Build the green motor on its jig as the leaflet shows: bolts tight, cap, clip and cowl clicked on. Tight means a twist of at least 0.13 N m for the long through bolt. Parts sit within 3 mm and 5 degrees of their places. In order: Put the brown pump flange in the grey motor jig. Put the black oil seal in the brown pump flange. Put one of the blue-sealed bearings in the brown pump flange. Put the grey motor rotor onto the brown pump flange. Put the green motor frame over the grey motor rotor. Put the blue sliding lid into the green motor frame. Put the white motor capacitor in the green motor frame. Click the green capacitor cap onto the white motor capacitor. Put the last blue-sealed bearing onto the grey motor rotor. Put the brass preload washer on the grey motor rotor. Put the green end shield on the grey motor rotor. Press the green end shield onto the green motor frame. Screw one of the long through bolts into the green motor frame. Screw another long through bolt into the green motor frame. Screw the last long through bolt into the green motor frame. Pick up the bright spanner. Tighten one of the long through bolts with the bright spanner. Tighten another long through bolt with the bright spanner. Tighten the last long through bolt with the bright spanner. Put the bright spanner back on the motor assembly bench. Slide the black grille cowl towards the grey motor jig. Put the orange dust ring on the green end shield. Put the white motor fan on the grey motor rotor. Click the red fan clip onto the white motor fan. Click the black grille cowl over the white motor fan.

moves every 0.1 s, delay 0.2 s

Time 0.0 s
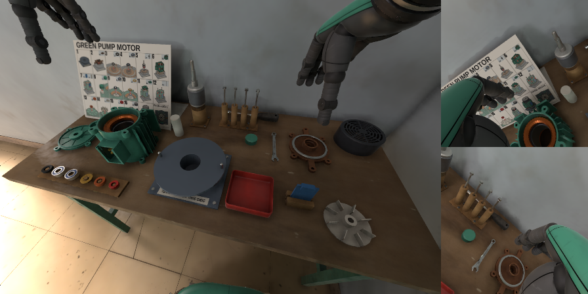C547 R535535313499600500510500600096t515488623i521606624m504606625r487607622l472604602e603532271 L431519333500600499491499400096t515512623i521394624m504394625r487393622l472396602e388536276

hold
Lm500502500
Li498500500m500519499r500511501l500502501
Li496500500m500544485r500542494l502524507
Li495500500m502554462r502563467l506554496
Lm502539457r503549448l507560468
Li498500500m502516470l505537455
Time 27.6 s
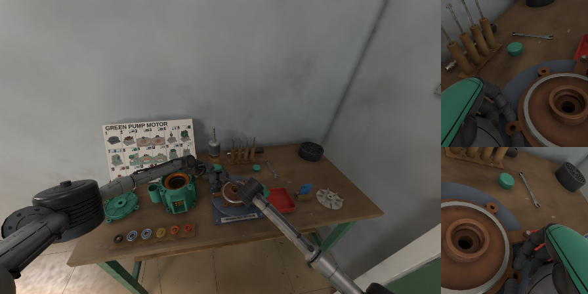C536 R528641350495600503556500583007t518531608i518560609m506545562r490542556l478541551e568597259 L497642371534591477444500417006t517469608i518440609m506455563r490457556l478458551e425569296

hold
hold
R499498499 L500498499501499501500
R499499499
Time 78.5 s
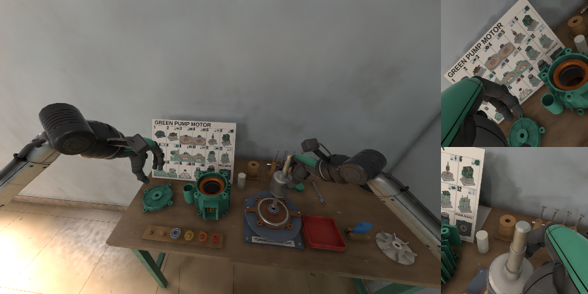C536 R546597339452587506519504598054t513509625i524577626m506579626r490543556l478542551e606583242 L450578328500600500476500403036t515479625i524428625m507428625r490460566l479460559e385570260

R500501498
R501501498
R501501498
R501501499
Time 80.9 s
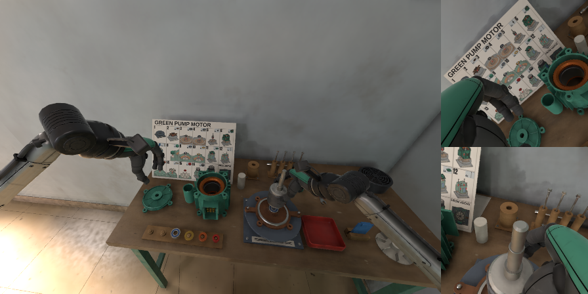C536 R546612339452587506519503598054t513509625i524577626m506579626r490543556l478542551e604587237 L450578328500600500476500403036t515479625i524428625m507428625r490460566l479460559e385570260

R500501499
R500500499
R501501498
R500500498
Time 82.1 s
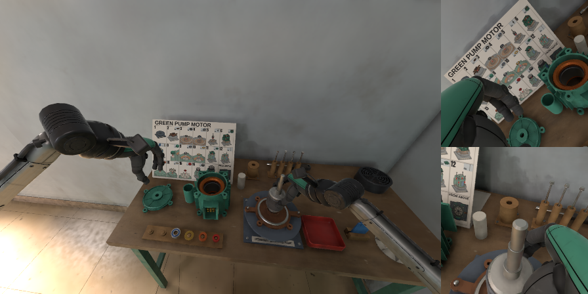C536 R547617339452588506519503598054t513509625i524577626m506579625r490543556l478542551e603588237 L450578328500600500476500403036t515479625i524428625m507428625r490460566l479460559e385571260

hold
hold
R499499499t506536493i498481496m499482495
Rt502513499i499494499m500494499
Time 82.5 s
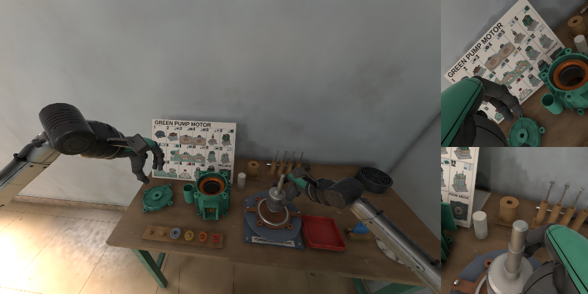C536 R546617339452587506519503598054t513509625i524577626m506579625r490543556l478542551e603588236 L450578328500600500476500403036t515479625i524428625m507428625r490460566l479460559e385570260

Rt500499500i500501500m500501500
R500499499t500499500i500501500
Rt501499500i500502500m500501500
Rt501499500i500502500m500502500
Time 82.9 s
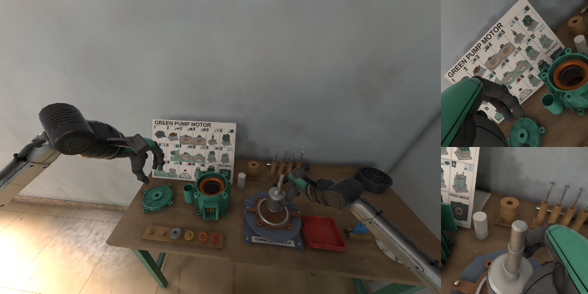C536 R546617339452587507519503598058t512507624i524579626m506580626r490543556l478542551e603588237 L450578328500600500476500403036t515479625i524428625m507428625r490460566l479460559e385571260

Rt501496499i500505500m500505500r500499501l500499501
Rt501494500i500509500m500511500r500497503
Rt501492500i500513500m500514500r500498506l501498505
Rt501493500i500512499m500512499l501499504
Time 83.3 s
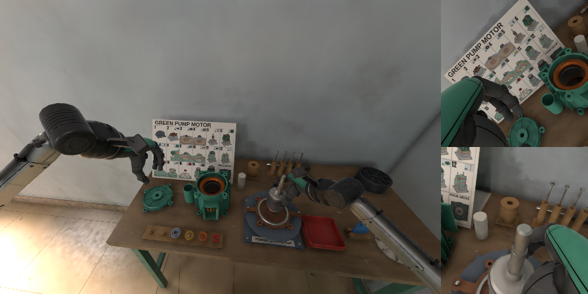C536 R546617339452587506519503598065t514504624i524583626m506584626r490542556l478541551e603588237 L451578328500600500476500403036t515479625i524428625m507428625r490460566l479460559e385571260

Rt501497500m500505499r500500503l501498503
Rr500501504l501499503
Rm500499500
Rt500501500r500500502
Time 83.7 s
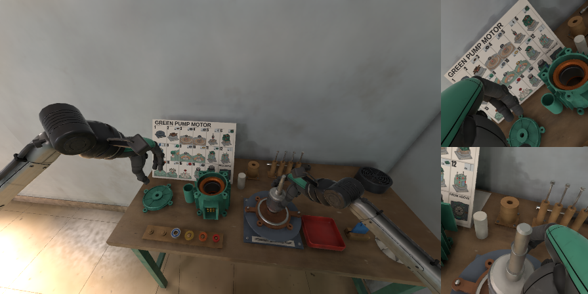C536 R546617339452587506519503598085t515497624i524596625m506597625r490540563l479538557e603588237 L451578328500600500476500403036t515479625i524428625m507428625r490460566l479460559e385571260

Rr500500502l500500501
Rl500500501
Rr500500501
Rl500501501
hold
hold
R501500500
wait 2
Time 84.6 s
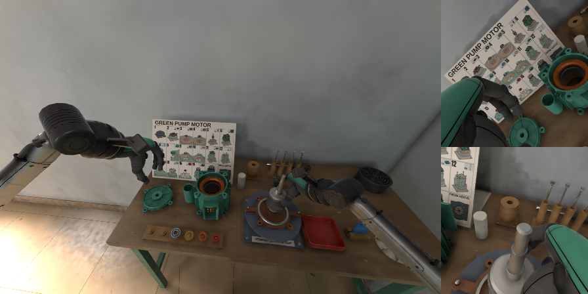C536 R546617339452587506519503598084t515498624i524596625m506596625r490540566l479539560e603588237 L451578328500600500476500403036t515479625i524428625m507428625r490460566l479460559e385571260

R500500500
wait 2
R506485499
R513470498
R519457496500500499500
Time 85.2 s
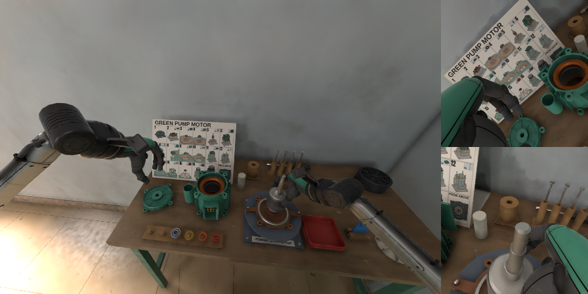C536 R547617339452587506519503598084t515498624i524596625m506596625r490540566l479539560e603588237 L451578328500600500476500403036t515479625i524428625m507428625r490460566l479460559e385571260

R521453492500498497500
R521453485500496492500
R519459479500494487500
R516467475499493484500
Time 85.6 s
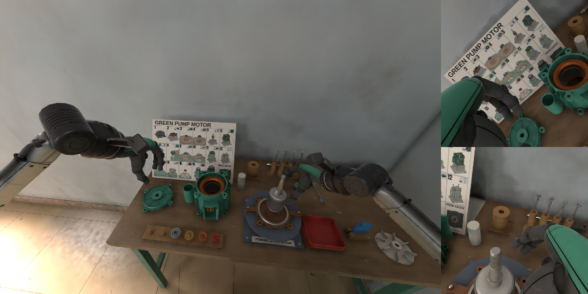C536 R554600337454589506518502598084t515498624i524597625m506596625r490540566l479539560e611579237 L450578328500600500476500403036t515479625i524428625m507428625r490460566l479460559e385571260

R514472473499492482500
R513475473499491482500
R511477474499492483500
R510480478499493485500
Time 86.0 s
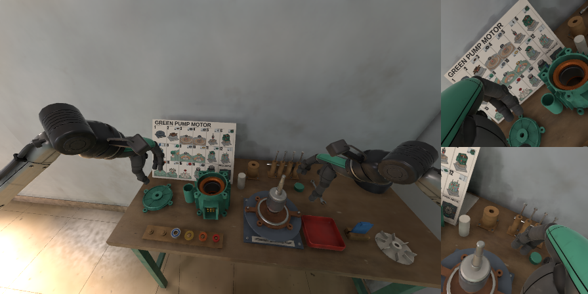C536 R561589329472596503510500599084t515498624i524597625m506596625r490540566l479539560e617571236 L450578328500600500476500403036t515479625i524428625m507428625r490460566l479460559e385571260

R509484480499494487500
R508487485499495490500
R505490488499496492500
R503494493
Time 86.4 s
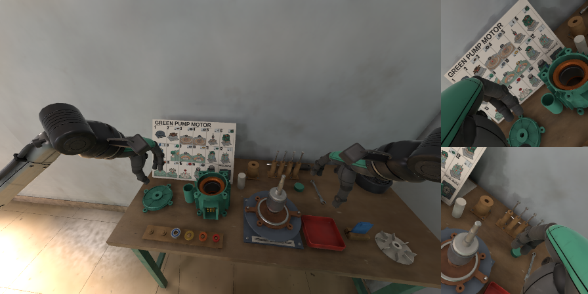C536 R567580319495600501499499600084t515498624i524597625m506596625r490540566l479539560e622561233 L451578328500600500476500403036t515479625i524428625m507428625r490460566l479460559e385571260

hold
hold
hold
Li499498501
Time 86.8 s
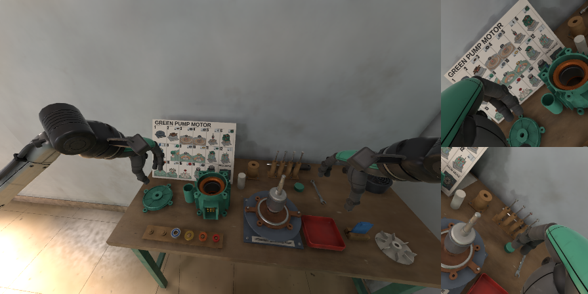C536 R568578316500600500496500600084t515498624i524597625m506596625r490540566l479539560e623559232 L451578328500600500476500403036t515479625i524428625m507428625r490460566l479460559e385571260

Lt500507501i498489502m499508496
Lt500519501i496478501m498524477
Lt500528499i494473498m499525462
Lt500525497i494478496m503517460
R500499500 Li495488497m501506477
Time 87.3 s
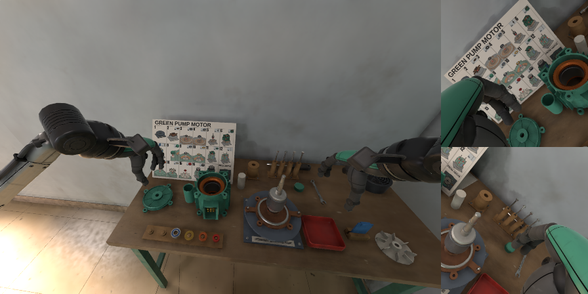C536 R568578316500600500496500600084t515498624i524597625m506596625r490540566l479539560e623559232 L450578328500600500476500403044t515487626i522416627m504440617r490460566l479460559e385571260

Lm500501489
Lm500500495
hold
Ri499500500m500499500
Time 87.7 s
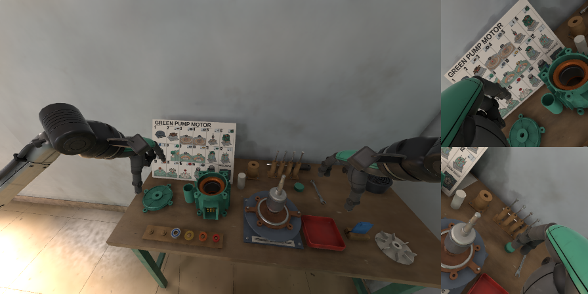C536 R568578316500600500496500600084t515498624i524597625m506596625r490540566l479539560e623559232 L450578328500600500476500403071t515512623i515394623m506457576r490460566l479460559e385571260

Rt500498500i497503500m499488499
Rt500494500i495506500m499460483
Rt500492499i493507499m500454464
Rt500493499i494505499m501466454
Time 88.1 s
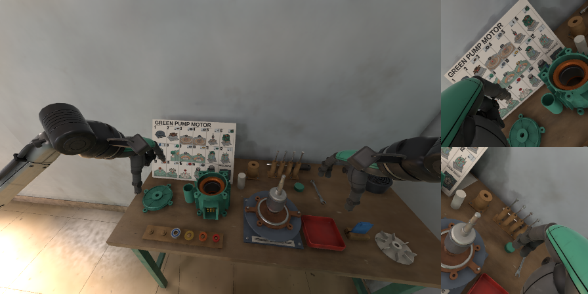C536 R568578316500600500496500600082t515496624i522599625m505587624r490540566l479539560e623559232 L450578328500600500476500403072t515512623i515394624m506457574r490460566l479460559e385571260

hold
hold
Rm500499496
hold
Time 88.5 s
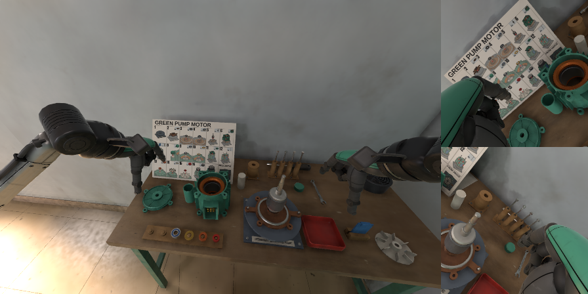C536 R568578316500600500496500600072t515488623i515606624m506544577r490540566l479539560e623559232 L450578328500600500476500403072t515512623i515394624m506457574r490460566l479460559e385571260

R500497500 L500497500
R500491500e500491499 L500491500e499490499
R500483500e500482498 L500483499e498480498
R500475500501500500500e499476499 L500474499e498472498
R500471499e498478501 L500472499e500473500
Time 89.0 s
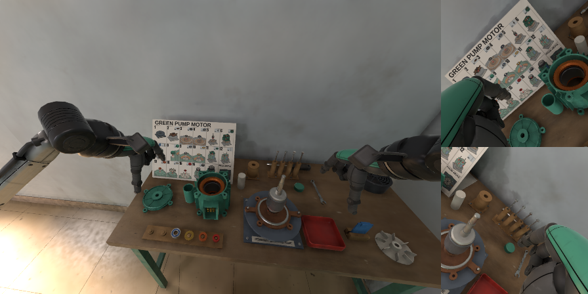C536 R568577317499600500496500600072t515488623i515605624m506543574r490540566l479539560e623557233 L451577329500600500476500403072t515512623i515394624m506457574r490460566l479460559e385569260

R500472499e498478501 L500473500e500473500
R500476500e498478500 L500476500e500475498
R500480500e499478499 L500479500e499476497
R500480500e499478500 L500480501e499476498
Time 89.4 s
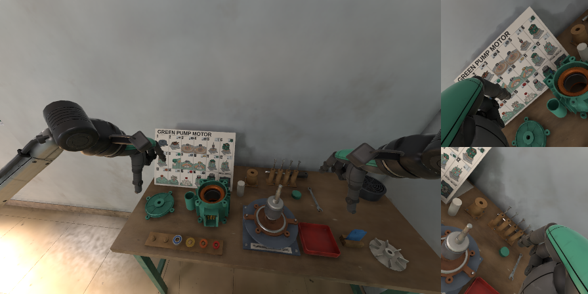C535 R568576319499600501496499600072t515488623i515605624m506543574r490540566l479539560e622559235 L451576331500600501476501403072t515512623i515394624m506457574r490460566l479460559e385568263

R500481500e499480500 L500481501e499477498
R500483500e499481499 L500483500e499478496
R500490500e499483497 L500489500e499482494
Le499490496
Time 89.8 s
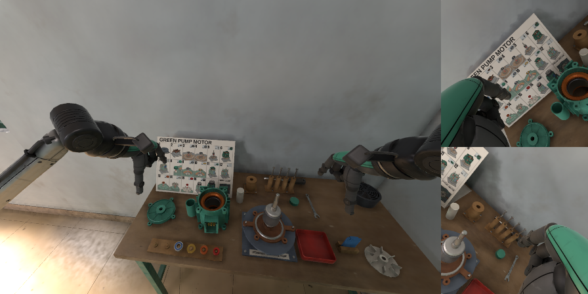C534 R568577321500600501496499600072t515488623i515605624m506543574r490540566l479539560e622560236 L451577333500600500476500403072t515512623i515394624m506457574r490460566l479460559e385568264

hold
hold
hold
hold
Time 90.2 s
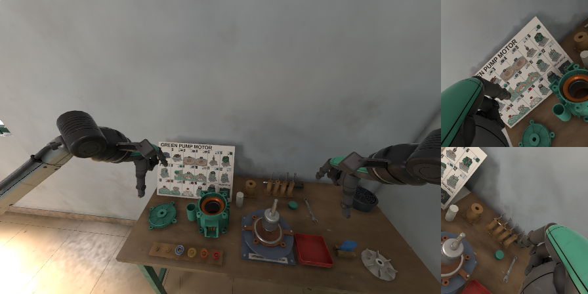C534 R568580321499600501496499600072t515488623i515605624m506543574r490540566l479539560e622561236 L451580334500600500476500403072t515512623i515394624m506457574r490460566l479460559e384569263

B500501499
B497505490
B492513473
B487522454
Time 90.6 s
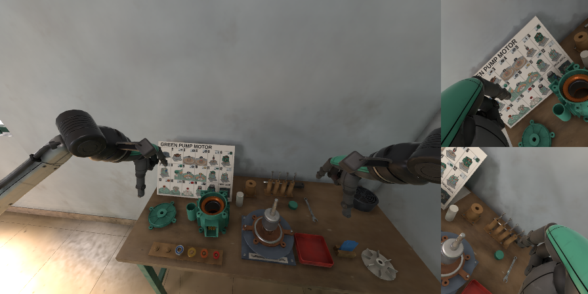C534 R568580321499600501496499600072t515488623i515605624m506543574r490540566l479539560e621561235 L451579333500600500476500403072t515512623i515394624m506457574r490460566l479460559e384569264

R496497497500500499500 B484530441
B482533435
B482533436
B484528443
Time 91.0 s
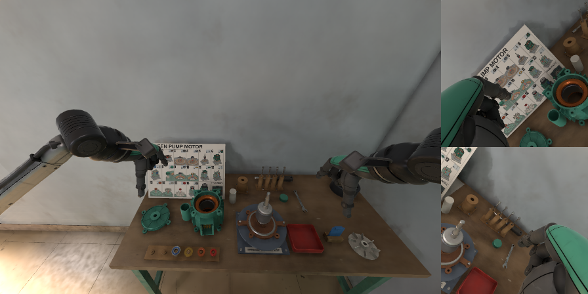C534 R568580321500600500496500600072t515488623i515605624m506543574r490540566l479539560e620561233 L451579333500600500476500403072t515512623i515394624m506457574r490460566l479460559e383569265

B488521457
B494511476
hold
hold
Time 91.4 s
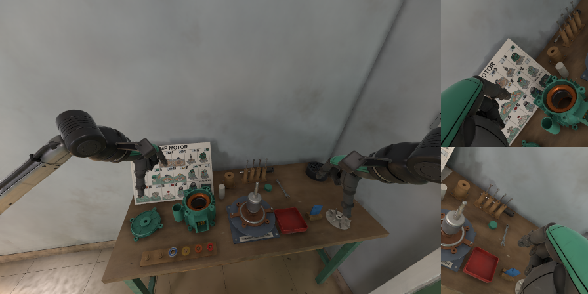C533 R569579321500600501496499600072t515488623i515605624m506543574r490540566l479539560e623561236 L451579334500600501476501403072t515512623i515394624m506457574r490460566l479460559e386569265

hold
hold
hold
R486507505500503501500t500506501i500497501 L498507506500501499500t500491501i500504501
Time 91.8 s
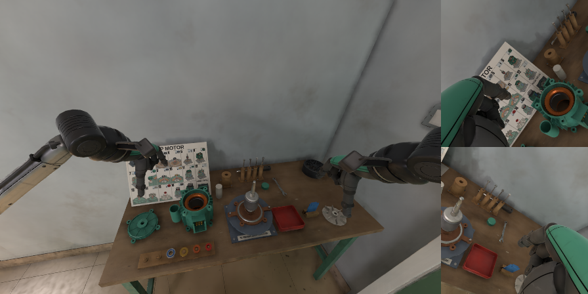C534 R568580321500600500496500600072t515488623i515605624m506543574r490540566l479539560e621561236 L451579333500600500476500403072t515512623i515394624m506457574r490460566l479460559e384569263

R475516512501505502500t500512502i500491502 L500516514499503498500t500486502i500509502
R465523518501507503500t500514501i500489501 L501524522498504497500t500485501i500512501
R460526520501509503500i500487500 L501527526498505497500t500488500i500513500
R455527520501509503500i500489500 L500529528499505496500t500489500i500512500
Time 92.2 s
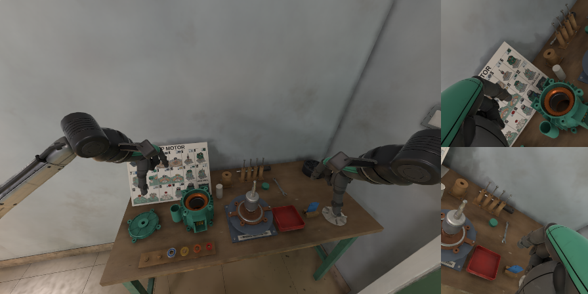C533 R562584324498600501501499600061t515495624i515599626m506543574r490540566l479539560e617569244 L451583337502600499473500404057t515501625i515401625m506457574r490460566l479460559e386571264

R454527520501509503500i500488500 L499530527499505496500t500488500i500513500
R455527519502509504500t500502498i500488500 L499530526499505496500t500487500i500513500
R456527519502510504500t500508500i500488500 L500530527499505496500t500489500i500512500
R456528520502510504500t500512500i500488500 L501530528499505496500t500491500i500511500
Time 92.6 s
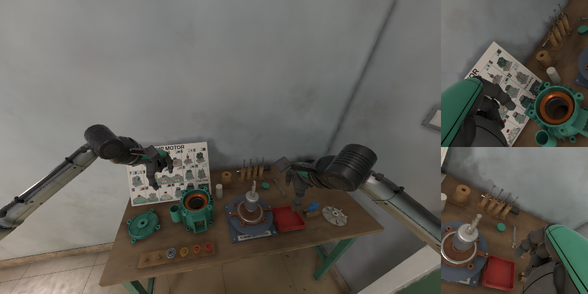C534 R546593331494600502512499599046t515504625i515585626m506543574r490540566l479539560e606578254 L451594346506600497468499405037t515488625i515416625m506457574r490460566l479460559e388575264

R456528520501509504500t500511500i500495500 L501530528499505496500t500500499i500503500
R456528520501509504500t500510500i500495500 L500530528500505496500t501494499i501508499m500500498r500499498l500500499
R455528520501509504500t500510500 L500531528500505496500t500498500i499502500m500499500r500500501l500501500
R455528520502510504500t500502500i500494499 L500530528499505496500t500496499i500504499r499500500
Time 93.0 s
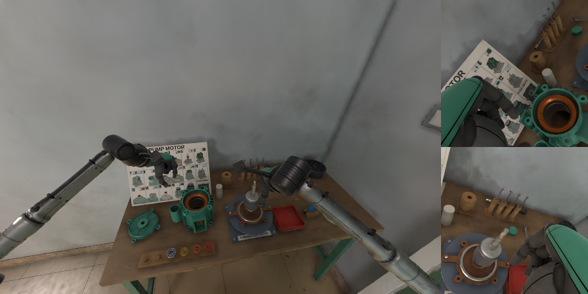C534 R526606340489599504526499597027t515516624i515571626m506543574r490540566l479539560e586588265 L451608358511599493460498408020t515478624i515429625m506457574r490460566l479460559e396580269

R456528519502509504500t501515497i502481495m500500498r500500498l500500498 L501530528499505496500t500501500i500499500m500500501r500500501l500500501
R457528519502509503500t500503500i499500500m500501500r500499500l501500500e458504513 L501529527499505496500t500497500i500504500
R457528520501509504500t501509498i501495499m500500499r500500499l500500499e457500513 L501529526499505496500t501491498i501509498m500500497r500499498l500499498
R457527520501510504500t500496501i499510502m500500501r500500501l500500501e456498511 L500527523500504497500t500501501i500499501m499500500r500500501l501500500
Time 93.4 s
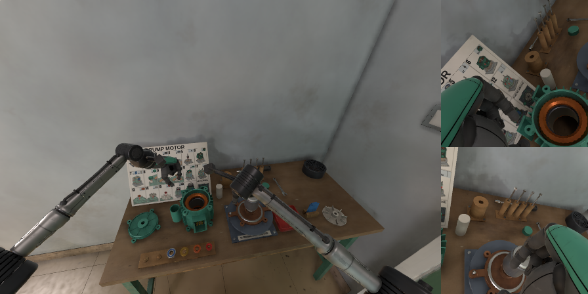C534 R507617348485599508538499592008t515528623i516558623m506543573r490540565l479539559e569592271 L451621369517598490453499412015t515475624i516432625m506456574r490460566l479461560e404583276

R460527518501509504500 L500526518500503498500i499495501m500500501r500500501l500500501
R469528514502507503500e467495506 L500524510500502499500i499494501
R480529509501505502500e481493507 L501521505t500502500
R491528504e494492508 L501518501
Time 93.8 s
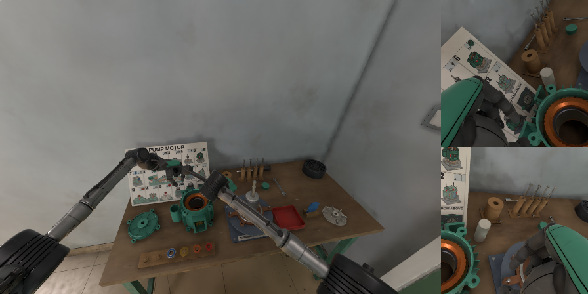C534 R490628355481598511549500587014t515526624i516567625m506543574r490540566l478539560e552590274 L451632377520597488448500414014t515474624i515433625m506457574r490460566l479461560e412583282

R498524502e502494507 L501515500501500500500
R502514501e504497503 L500508500
hold
hold
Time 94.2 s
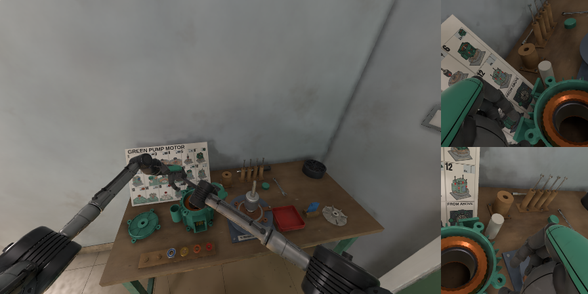C534 R486638357481597512552500586016t515525624i515568625m506543574r490540566l478539560e550588277 L451638378520597488448500415016t515475624i515432625m506457574r490460566l478461560e414584283

hold
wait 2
L501500500
R501500500 L502500500
hold
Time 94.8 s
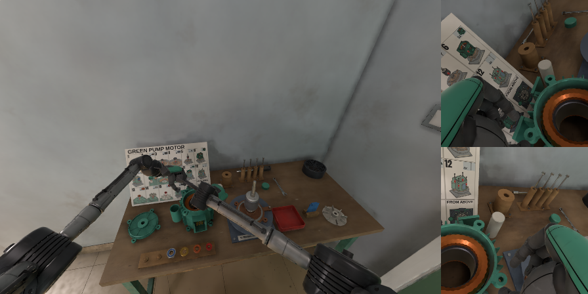C534 R486639357480597512552500586016t515525624i515568625m506543574r490540566l478539560e551587277 L451639378520597488448500415016t515475624i515432625m506457574r490460566l478461560e414584283

hold
L500499500
hold
R500502500 L500501500
R502511501501500500500 L499510500
R503520502501499500500 L499520501499499500500
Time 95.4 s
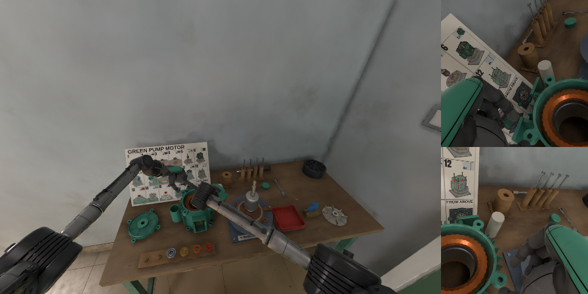C534 R487639357480597512552500586016t515525624i515568625m506543574r490540566l478539560e551588277 L452639378520597488448500415016t515475624i515432625m506457574r490460566l478461560e414584283

R503525503e500500500 L499525501
R502524502e500496504 L500524501500499500500
R501521502e499493506 L500520500
R500517500e499494504 L500516500
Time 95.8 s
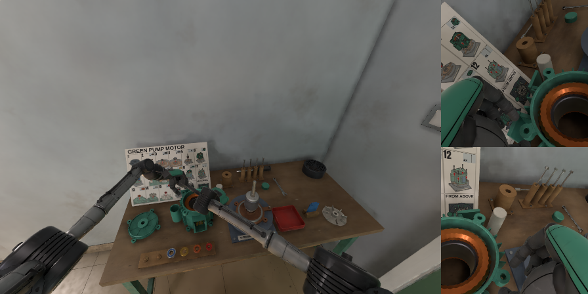C534 R487647358480597512551499586016t515525624i515568625m506543574r490540566l478539560e550587277 L451647378520597487449499414016t515475624i515432625m506457574r490460566l478461560e418585284

R500508500e500496504 L500509500
R500503499e501499501
Re501499500
hold
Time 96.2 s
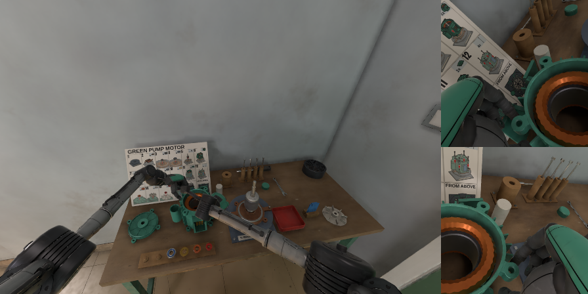C534 R487653358480597512551499586016t515525624i515568625m506543574r490540566l478539560e550586278 L451652378521597488449500414015t515475624i515433625m506457574r490460566l478461560e420586284

hold
R500501500t500505500i500496500 L500501500t500495500i500503500
R500502500e501497503 L500502500
R500502500t500505500i500496500e502495504 L500503500t500495500i500503500
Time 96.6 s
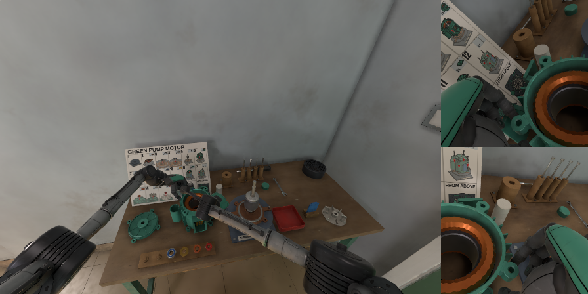C534 R488653358480597512551499586015t515526624i515568625m506543574r490540566l478539560e550586279 L451653378520597488449500414014t515474624i516433625m506457574r490460566l478461560e420586284

R500502501t500504500i500496500e501495505 L500502500t500496500i500504500
R499502501t500504500i500496500e500495503 L501502500t500496500
R498502501t499504500i500495500e499495503 L501502499t500496500i500504500
R498501501t499504500i500495500e498495503 L502502499t500496500i500504500
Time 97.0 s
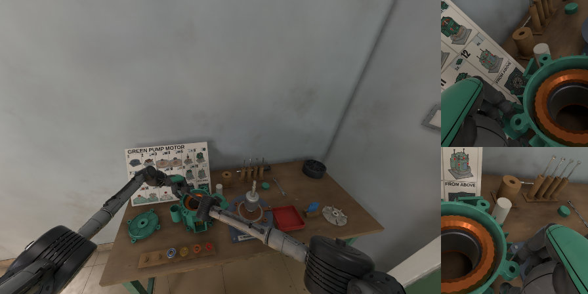C534 R488654358480597512551500586006t516532624i516562625m506543574r490540566l478539560e550584280 L451654378520597488449500414005t515468624i516438625m506457574r490460566l478461560e420586284

R498502500t500504500i501495500e498496503 L502502498t500496500i500504500
R498501501t500504500i501495500e497497502 L503502499t499496500i500504500
R497501501t500504500i500495500 L502501499t500496500i501504500
R497501502t500499500i500495500 L503501499t500501500i500504500
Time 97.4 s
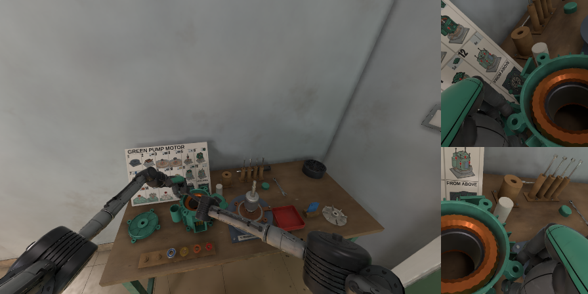C534 R487655358480597512551499586000t515536624i516557626m506543574r490540566l478539560e549583281 L452654378520597488449500414000t515464624i516442625m506457574r490460566l478461560e420586284

R497501502t501502499i501497499 L503501498i501504500
R496501502t501508498i501493497m500500498r500500498l500500499 L503501498t501495499i500503499l501500499
R494500502t502514495i502488494m500500497r500500497l501500497 L503501497t502489497i501507497m500500498r500500498l501500498
R493499501t503515495i503488494m500500497r500500497 L504501497t504485495i502511495m500500497r500500497l501500497
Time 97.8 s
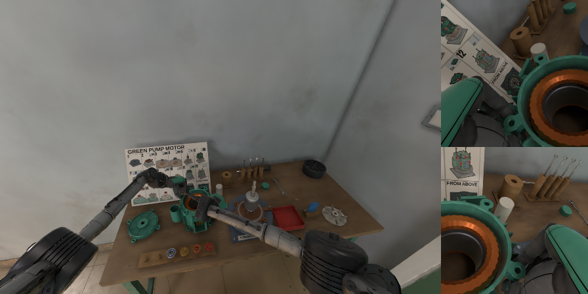C534 R487655359481597512551499586000t514536624i516555626m506543574r490540566l478539560e548582282 L453655378520597488449500414000t513464624i516445626m506457574r490460566l478461560e420587284

R493499502i502491495m500500497r500500497l501501497 L505501497m500500497r500500497
R493500504500499501500t503510497m500500497r500500497 Lt505488496m500500497r500500497l500500497
Ri501491496m500500497r500500497l500500498 L506500498m500500497r500500497
Rt503509497m500500497r500500497l500500498 Lm500500497r500500497l500500498
